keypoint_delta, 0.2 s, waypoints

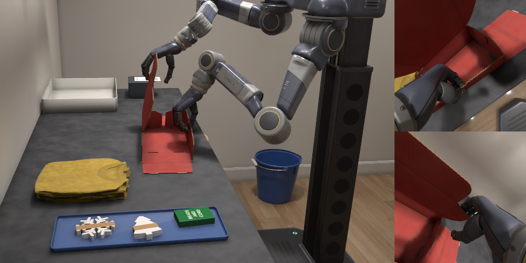R -131 389 1662, -18 98 -2, -98 -18 -10, 52, tips 15 14 124, 21 80 125, 4 80 125, -12 81 122, -27 83 109. L -14 522 1519, 20 98 1, 98 -20 4, 0, tips 16 -41 123, 21 -55 124, 4 -54 123, -12 -53 120, -28 -54 109. Base. Camera 1355, 1 33 94, 100 -3 0

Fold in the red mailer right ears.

R480499497499500500507503501t500500500i500500500m500499500r500499500l500499500 L499504501502500499502500499t504474488i499514494m501506498r500503499l500499500 B500501500
